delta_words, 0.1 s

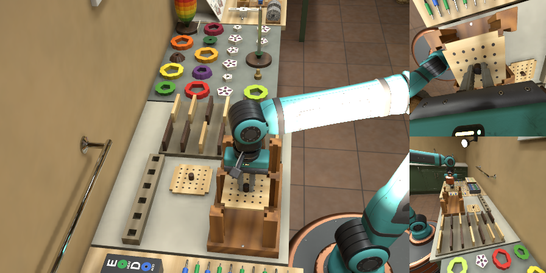R 66 956 871, 0 100 0, -99 0 15, 16. Camera 1928, -3 66 75, 100 5 0

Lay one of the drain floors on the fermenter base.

R left 1 down 16 close 16
